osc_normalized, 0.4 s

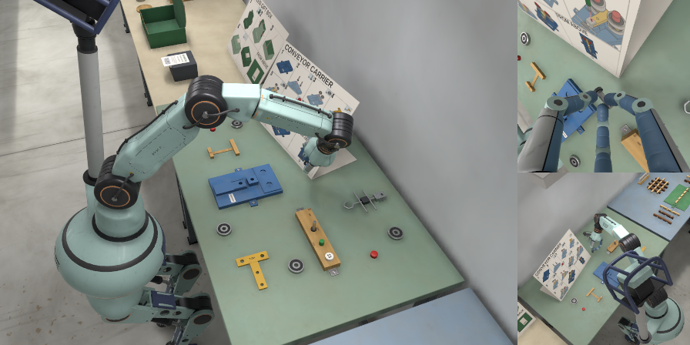R 528 -62 108, -4 45 -89, 18 -87 -45, 10, tips 0 -19 146, 9 4 144, -9 3 143. Base. Camera 45 -961 1105, 23 66 -72, 94 -33 0

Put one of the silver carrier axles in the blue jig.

[-0.113, -0.074, 0.060, -0.626, -0.140, 0.055, 1.00, 0.000, 0.000, 0.000, 0.000, 0.000, 0.000, 0.000, 0.000, 0.000, 0.000, 0.000, 0.000]
